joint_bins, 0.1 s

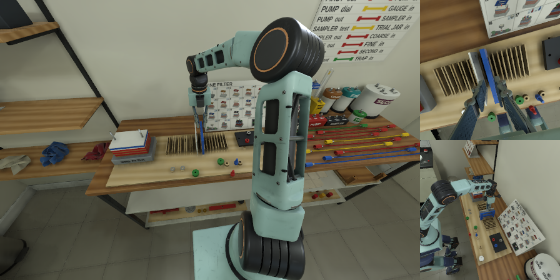R joints 16 35 39 86 -22 68 27, 559 93 173, 0 0 -100, -2 -100 0, 22. Torso joints 352. Base. Camera -1 124 639, 68 -9 -73, -14 -99 0

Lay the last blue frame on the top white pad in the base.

128 129 127 129 127 126 128 40 128 128 128 128
